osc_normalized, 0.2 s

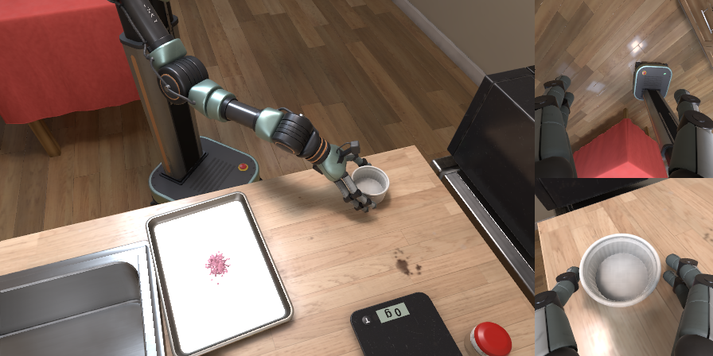R 768 -273 31, 74 27 -62, 34 -94 0, 107, tips 0 -64 146, 12 60 147, -12 60 147. L 411 362 302, 0 0 -100, 0 -100 0, 126, tips 0 75 145, 12 -74 147, -12 -74 147. Camera 836 -880 763, -30 55 -78, 88 48 -1

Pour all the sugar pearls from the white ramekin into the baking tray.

[0.000, 0.000, 0.000, 0.000, 0.000, 0.000, -0.72, 0.000, 0.000, 0.000, 0.000, 0.000, 0.000, 0.000, 0.000, 0.000, 0.000, 0.000, 0.000, 0.000, 0.000, 0.000, -1.00, 0.000, 0.000, 0.000, 0.000, 0.000, 0.000, 0.000, 0.000, 0.000]
